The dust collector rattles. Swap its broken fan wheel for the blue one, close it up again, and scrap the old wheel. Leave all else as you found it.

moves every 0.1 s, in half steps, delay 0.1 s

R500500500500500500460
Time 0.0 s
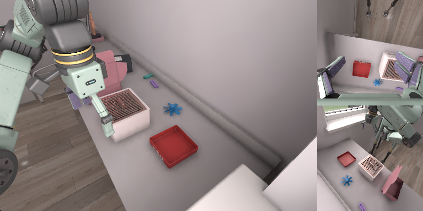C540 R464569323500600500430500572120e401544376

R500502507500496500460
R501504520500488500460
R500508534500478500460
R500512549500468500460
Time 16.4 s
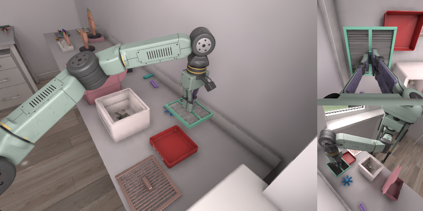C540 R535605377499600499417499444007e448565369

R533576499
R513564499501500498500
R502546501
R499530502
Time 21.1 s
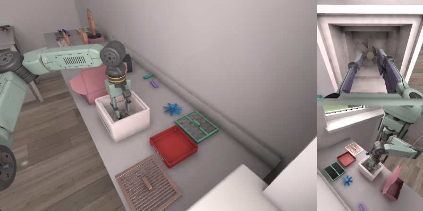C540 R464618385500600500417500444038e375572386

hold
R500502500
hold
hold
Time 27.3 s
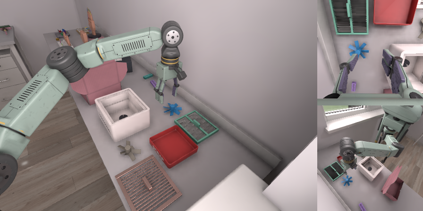C540 R513604394499600499417499444066e425564382

R538574554
R523560531
R511542512
R502522504
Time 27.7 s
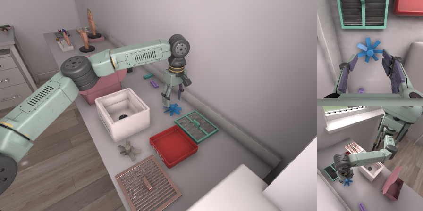C540 R519617403499600499417499444066e434572380

hold
hold
hold
R500510497500500500460
R498522496500500500460
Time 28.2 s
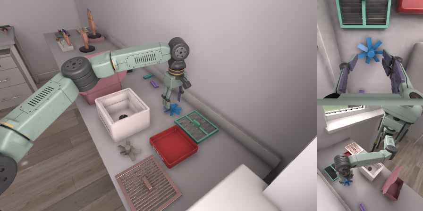C540 R519619404500600500417500444066e434573381

R498528499500500500460
R498524499500500500460
R500514500500500500460
R500504500500500500460
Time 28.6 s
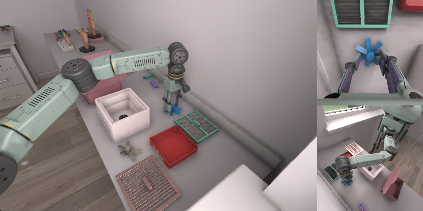C540 R519624403500600500417500444044e432575382

R500500500500500500465
hold
hold
R500488500
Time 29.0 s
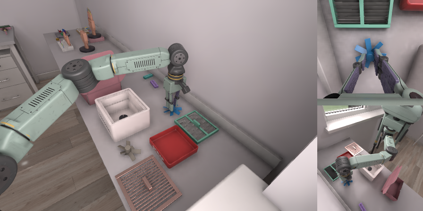C540 R519624403500600500417500444020e432576382

R500472500
R498446499
R491428496
R469418488
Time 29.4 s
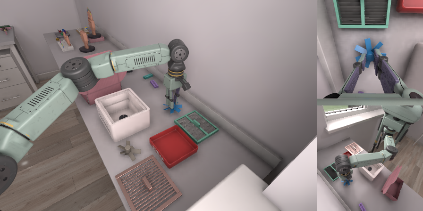C540 R519619403500600500417500444020e433573381

R448418483
R430424478
R420434475
R410448471
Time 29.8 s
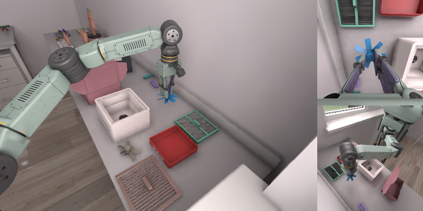C540 R510602400500600501417501444020e424564382

R404462467
R399478466
R396490466
R395498465
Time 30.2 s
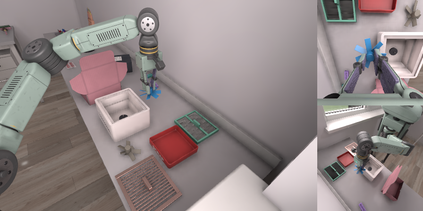C540 R491594394500600501417501444020e404559384

R398504465
R407514469
R425524474
R456530486
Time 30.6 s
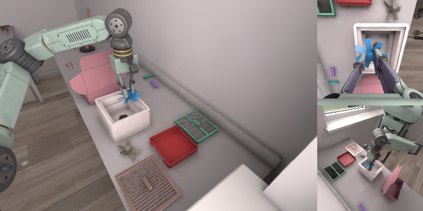C540 R470594387500600501417501444020e384560384

R483528493
R497518498
hold
hold
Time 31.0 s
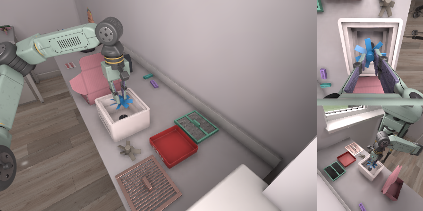C540 R464599385500600500417500444020e378563384

hold
R500508500
R500520500
R499542502
R499556502
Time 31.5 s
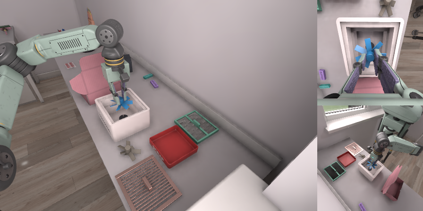C540 R464601385499600500417500444020e377564384

R500558500
R500552500
R501538498
R500524500
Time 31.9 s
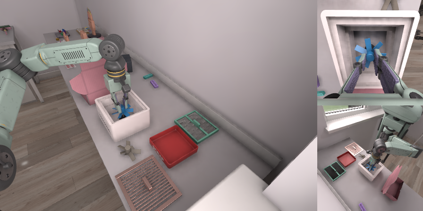C540 R464613385499600500417500444020e376570386

R500518500
R500514500
R500510500
hold
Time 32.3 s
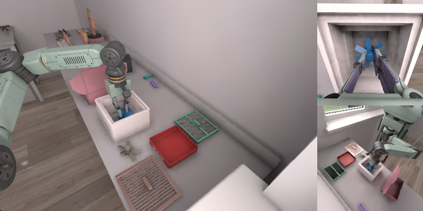C540 R464617385500600500417500444019e375572386

hold
hold
R500506500
R500512500
R500516500
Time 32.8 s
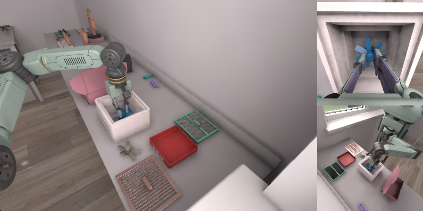C540 R464618385500600500417500444019e375572386

R500518500
R500520500
R500526500
R500532500
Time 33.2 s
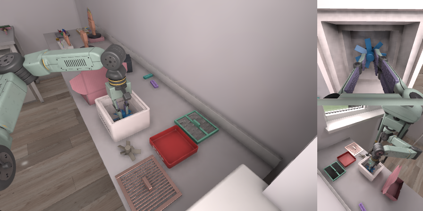C540 R464620385500600500417500443020e375573387

R500538500
R500538500
hold
hold
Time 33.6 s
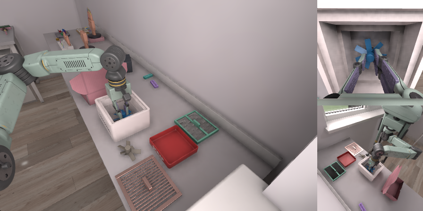C540 R464621385501600501418501443020e375574387

hold
R499522502
R499512502
R499504502
R499496502
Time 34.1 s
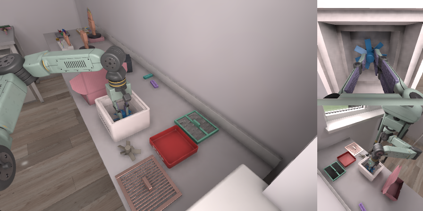C540 R464621385501600500417501444019e375574387

R499494502
hold
hold
R499494502499500502519
hold
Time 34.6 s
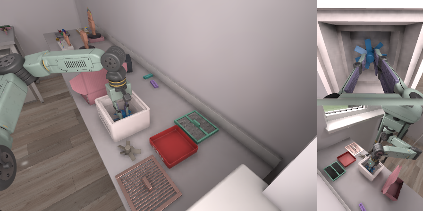C540 R464621385500600500417501444019e375574387

hold
hold
hold
hold
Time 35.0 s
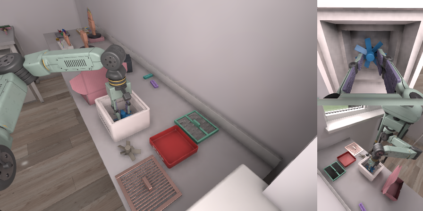C540 R464620385500600500417500444039e375573387

R500494500
R500482500
R500458500
R500432500
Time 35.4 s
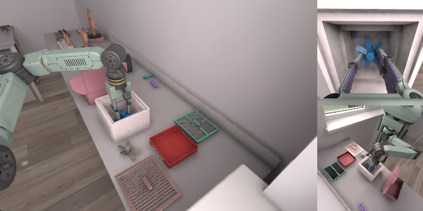C540 R464619385500600500417500444039e375572386

R508414499
R524406497
R551426494500500500527
R583460490
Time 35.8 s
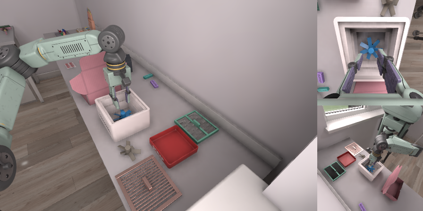C540 R466602385500600500417500444039e379564385

R606490489
R613500489
R613502489
R614504487
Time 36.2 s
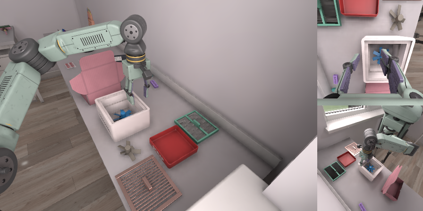C540 R485597382499600499417499444060e399560385

R611510488
R613516489
R613528489
R608538488
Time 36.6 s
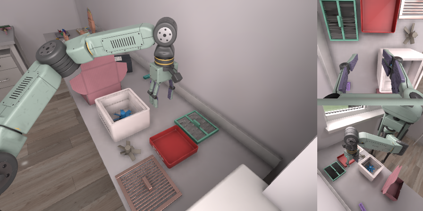C540 R509598380499600499417499444066e422560381

R605546490
R605550490
R595554491
R582560491
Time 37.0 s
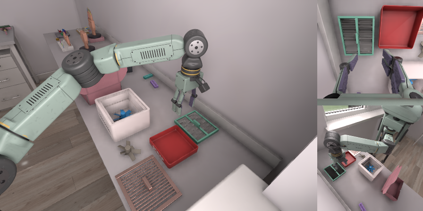C540 R531606378499600499417499444066e443565373

R554556496
R527546500
R509530501
hold
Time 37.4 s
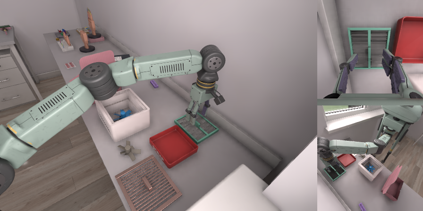C540 R543617376499600499417499444066e455571366

hold
hold
R499512502500500500460
R499522502500500500460
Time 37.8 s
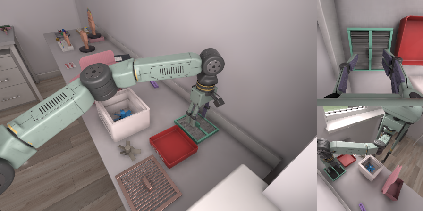C540 R543619376500600500417500444066e454572367

R500528500500500500460
R500524500500500500460
R500514500500500500460
R499504502500500500460
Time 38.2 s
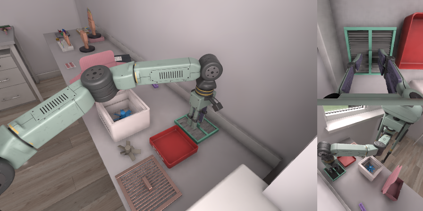C540 R543624376500600500417500444038e454574368

R500500500500500500466
hold
hold
hold
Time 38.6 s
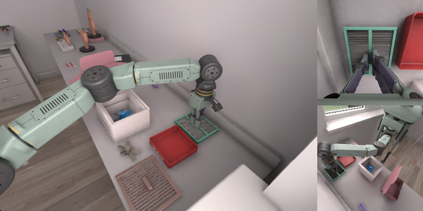C540 R543624376500600500417500444008e454575368

R500488500
R497470500
R493440500
R483420503
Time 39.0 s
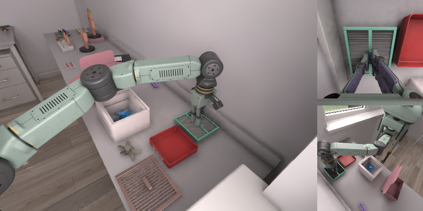C540 R543620376500600500417500444007e454573368

R458412505
R428420508
R410432510
R403440510
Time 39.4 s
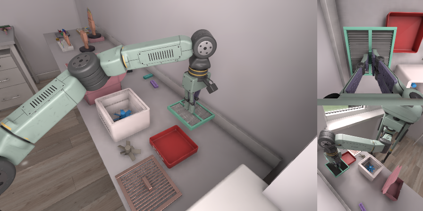C540 R532603377500600500417501444007e447565370

R397452511
R392462512
R389478512
R384490512
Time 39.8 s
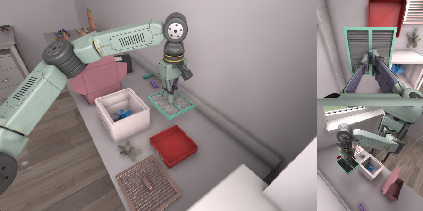C540 R511593380501600500417501444007e427558379

R382498512
R382500512
R383500513
R386502513
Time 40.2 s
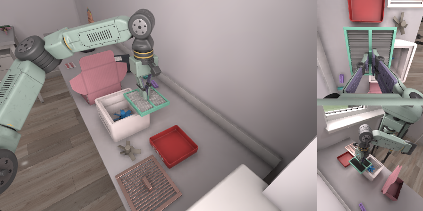C540 R487593382501600500417501444007e403558384

R394512511
R405522509
R437532507
R473538503
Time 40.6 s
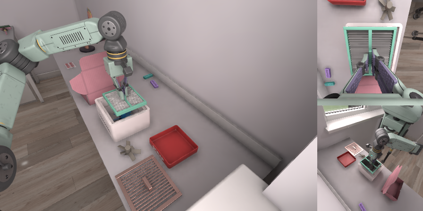C540 R466595385500600500417500444007e381561384

R494534501
R498524499
R500518500
R500516500
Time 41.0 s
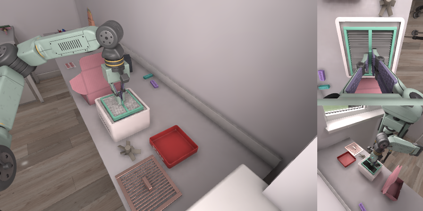C540 R464602385500600500417500444007e377564384

R500510500
hold
hold
R500508500
R500516500
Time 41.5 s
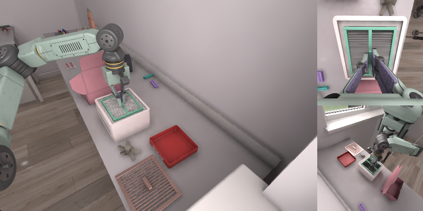C540 R464604385500600500417500444007e377565385

R500524500
R500528500
R500524500
R500518500
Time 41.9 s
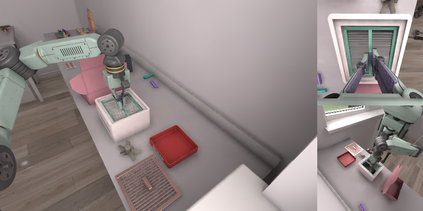C540 R464608385500600500417500444007e376568385

hold
R500504500500500500518
hold
hold
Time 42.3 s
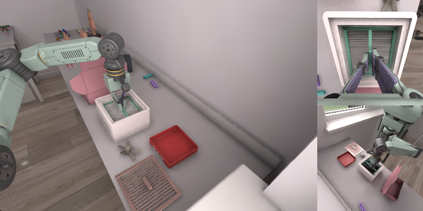C540 R464610385500600500417500444008e376569386

hold
hold
hold
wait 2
R500486500
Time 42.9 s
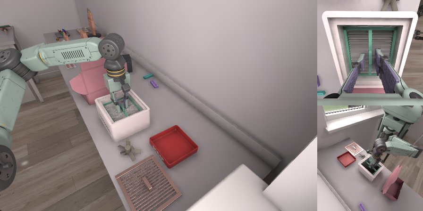C540 R464611385500600500417500444025e376569386

R501470498
R503446492
R509430480500500500540
R521444449500500500540
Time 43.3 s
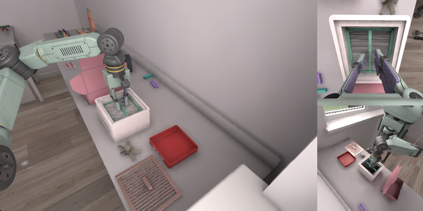C540 R464605384500600500417500444025e377566385

R534472416500500500540
R544492396500500500537
R546500393500500500500
R544510396
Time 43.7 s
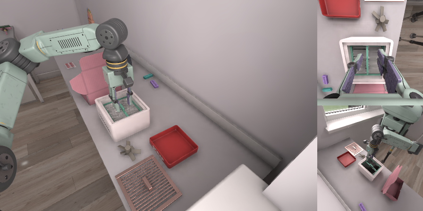C540 R471597369500600500417500444044e384559384

R542518398
R542526398e573496497
R542532402e581514503
R541540404e584514498
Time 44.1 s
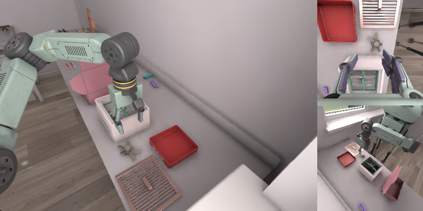C540 R480600347500600501417500444066e398555383

R542542402e591520496
R540542401e599528491
R539542406e595522483
R534550416
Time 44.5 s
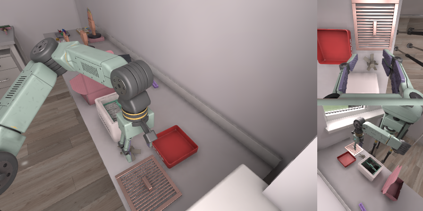C540 R488608327500600500418500443066e417559382

R527552434
R516546460
R509534484
R502518497
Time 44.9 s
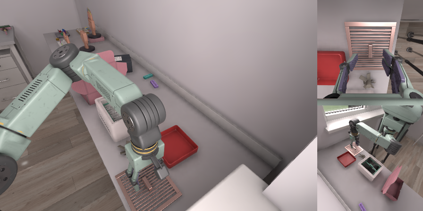C540 R494619313499600500417500444066e431561378

hold
R499500502
hold
hold
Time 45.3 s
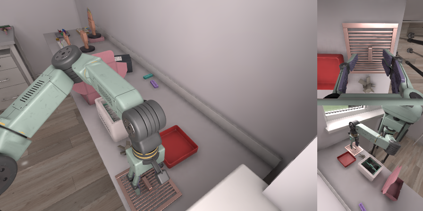C540 R494621312500600500417500444066e432562378

hold
R500512500500500500460
R500522500500500500460
R500526500500500500460
R500522500500500500460
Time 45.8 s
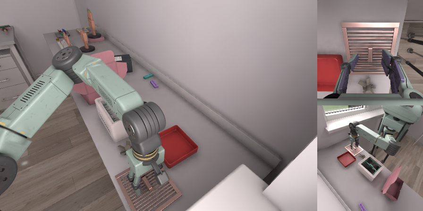C540 R494623312500600500417500444059e432563378

R500514500500500500460
R500504500500500500460
R500500500500500500466
hold
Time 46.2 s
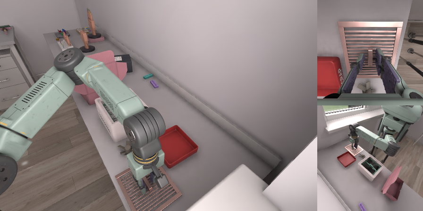C540 R494626312500600500417500444025e432565379

hold
hold
R500486500
R499470502
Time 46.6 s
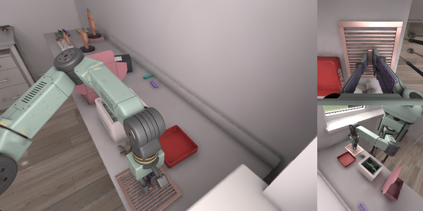C540 R494626312500600500417500444012e432565379

R498444506
R494422515
R484416540
R474426565
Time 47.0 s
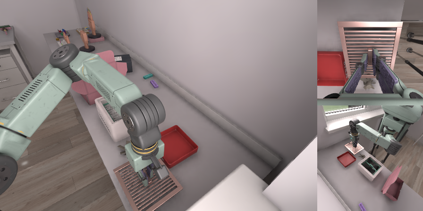C540 R494616314500600500417500444011e430560378

R466434584
R462442588
R462452593
R459460596
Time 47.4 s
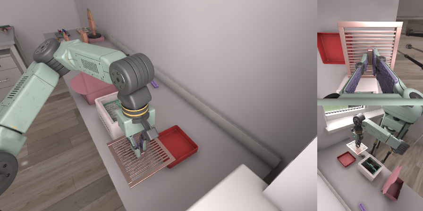C540 R487601330500600499417500444011e415558382

R458472602
R456486604
R458496605e422510506
R456500604e422496496
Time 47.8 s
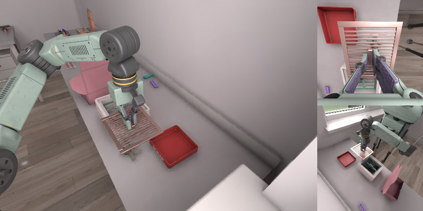C540 R478595350500600499417500444011e400562386

R456500604e429504497
R456502604e434500493
R461506597e442492489
R465512585e454498492
